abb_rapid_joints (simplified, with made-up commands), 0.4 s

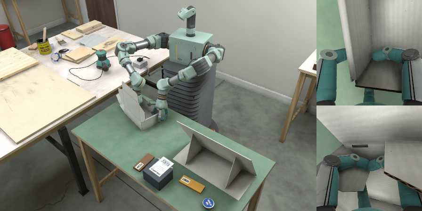R joints 100 25 -121 95 -123 72 118, 580 -148 4, 30 -7 -95, -44 88 -20, 4, tips 0 -8 128, 2 3 127, -13 -14 132. L joints 107 9 -129 99 -125 65 -11, 569 54 14, 42 6 -90, 0 -100 -7, 16, tips 0 15 131, 13 -9 133, -15 -9 133. Torso joints 282. Base. Camera 1721 837 1236, -65 -44 -62, -53 85 -4
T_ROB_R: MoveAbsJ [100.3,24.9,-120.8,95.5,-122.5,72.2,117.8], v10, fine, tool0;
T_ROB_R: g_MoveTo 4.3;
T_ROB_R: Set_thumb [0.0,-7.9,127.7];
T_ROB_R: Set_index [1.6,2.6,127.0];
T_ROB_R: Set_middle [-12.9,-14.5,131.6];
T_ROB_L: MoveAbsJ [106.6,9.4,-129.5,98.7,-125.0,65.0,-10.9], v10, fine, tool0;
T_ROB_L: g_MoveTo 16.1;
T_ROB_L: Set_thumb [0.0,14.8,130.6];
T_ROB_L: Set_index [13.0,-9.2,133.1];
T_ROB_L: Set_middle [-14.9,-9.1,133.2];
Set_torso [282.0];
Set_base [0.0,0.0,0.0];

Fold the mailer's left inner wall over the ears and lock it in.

T_ROB_R: MoveAbsJ [99.0,24.3,-121.3,95.1,-122.6,71.3,116.8], v20, fine, tool0;
T_ROB_R: g_MoveTo 12.1;
T_ROB_R: Set_thumb [0.0,4.4,119.9];
T_ROB_R: Set_index [-10.8,-6.4,113.5];
T_ROB_R: Set_middle [22.4,-13.2,103.9];
T_ROB_L: MoveAbsJ [106.4,9.7,-128.4,95.8,-118.9,63.6,-18.7], v30, fine, tool0;
T_ROB_L: g_MoveTo 10.2;
T_ROB_L: Set_thumb [0.0,28.8,132.4];
T_ROB_L: Set_index [18.6,-4.3,125.7];
T_ROB_L: Set_middle [-4.8,2.1,116.3];
Set_base [0.1,0.1,0.0];
